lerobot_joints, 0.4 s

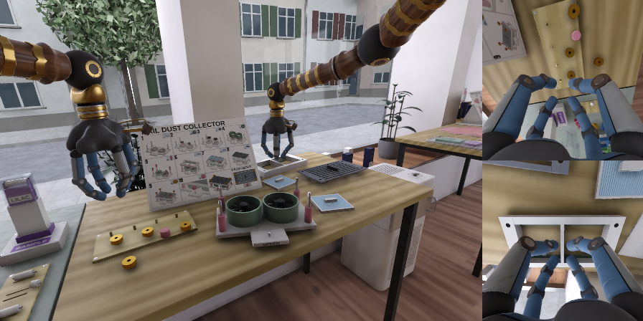R joints 41 68 -92 52 74 -75 -34, 818 -434 63, 0 0 -100, 68 73 0, 30, tips 0 -25 179, 25 0 178, 0 25 178, -25 0 179. L joints 53 74 -103 105 71 -82 85, 639 242 148, 0 0 -100, -87 -49 1, 40, tips 0 30 179, 30 0 179, 0 -30 179, -30 0 179. Torso joints 481. Base. Camera 8 219 378, 83 -47 -31, -51 -86 -6
{"right_j1.pos": 41.5, "right_j2.pos": 67.9, "right_j3.pos": -92.3, "right_j4.pos": 51.8, "right_j5.pos": 73.6, "right_j6.pos": -74.6, "right_j7.pos": -33.9, "right_grip.pos": 15, "right_thumb_x.pos": 0.0, "right_thumb_y.pos": -25.0, "right_thumb_z.pos": 178.8, "right_index_x.pos": 24.9, "right_index_y.pos": -0.1, "right_index_z.pos": 178.5, "right_middle_x.pos": 0.0, "right_middle_y.pos": 24.8, "right_middle_z.pos": 178.4, "right_ring_x.pos": -24.7, "right_ring_y.pos": -0.1, "right_ring_z.pos": 178.6, "left_j1.pos": 52.8, "left_j2.pos": 73.7, "left_j3.pos": -103.1, "left_j4.pos": 104.9, "left_j5.pos": 70.8, "left_j6.pos": -81.8, "left_j7.pos": 84.5, "left_grip.pos": 20, "left_thumb_x.pos": 0.0, "left_thumb_y.pos": 29.6, "left_thumb_z.pos": 178.8, "left_index_x.pos": 30.0, "left_index_y.pos": 0.2, "left_index_z.pos": 178.9, "left_middle_x.pos": -0.2, "left_middle_y.pos": -29.8, "left_middle_z.pos": 179.1, "left_ring_x.pos": -29.6, "left_ring_y.pos": 0.1, "left_ring_z.pos": 179.1, "t1.pos": 480.9, "forward.pos": 0.0, "left.pos": 0.0, "turn_left.pos": 0.0}

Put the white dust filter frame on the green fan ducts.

{"right_j1.pos": 41.0, "right_j2.pos": 67.3, "right_j3.pos": -92.2, "right_j4.pos": 50.4, "right_j5.pos": 73.3, "right_j6.pos": -73.9, "right_j7.pos": -34.6, "right_grip.pos": 16, "right_thumb_x.pos": 0.0, "right_thumb_y.pos": -24.9, "right_thumb_z.pos": 178.7, "right_index_x.pos": 25.2, "right_index_y.pos": 0.0, "right_index_z.pos": 178.4, "right_middle_x.pos": 0.0, "right_middle_y.pos": 25.1, "right_middle_z.pos": 178.5, "right_ring_x.pos": -25.0, "right_ring_y.pos": -0.1, "right_ring_z.pos": 178.4, "left_j1.pos": 52.8, "left_j2.pos": 73.7, "left_j3.pos": -103.1, "left_j4.pos": 104.9, "left_j5.pos": 70.7, "left_j6.pos": -81.8, "left_j7.pos": 84.6, "left_grip.pos": 20, "left_thumb_x.pos": 0.0, "left_thumb_y.pos": 30.1, "left_thumb_z.pos": 178.8, "left_index_x.pos": 30.1, "left_index_y.pos": 0.2, "left_index_z.pos": 178.9, "left_middle_x.pos": -0.2, "left_middle_y.pos": -29.9, "left_middle_z.pos": 179.0, "left_ring_x.pos": -30.2, "left_ring_y.pos": 0.1, "left_ring_z.pos": 179.1, "t1.pos": 480.8, "forward.pos": 0.1, "left.pos": 0.0, "turn_left.pos": 0.0}
